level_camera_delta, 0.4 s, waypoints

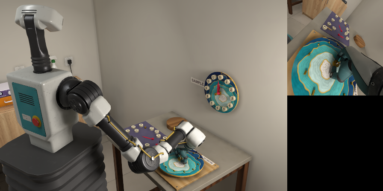R 158 896 1158, -1 100 -1, -40 0 91, 11, tips 17 28 106, 18 64 107, 7 44 73, -10 40 65, -21 39 59. Base. Camera 1729, -1 41 91, 100 4 0

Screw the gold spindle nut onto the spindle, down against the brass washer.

R502500498500589499489t501510497i502490496m500500496r500500496l501500496 B500500500
